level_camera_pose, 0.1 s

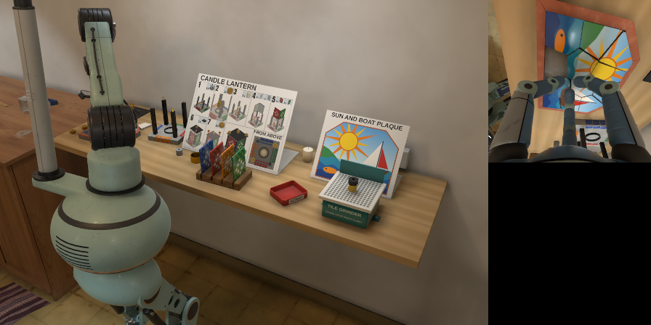R -580 787 1669, 0 100 0, 73 0 68, 16, tips 0 -17 146, 14 8 145, -13 7 145. Base. Camera 848, -1 51 86, 100 2 0
R355697667500600500573500568016t500500500i500500500m500500500 B500500500

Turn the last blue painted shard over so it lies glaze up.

R356697668500600500572500569005t500504499i495498498m505498498
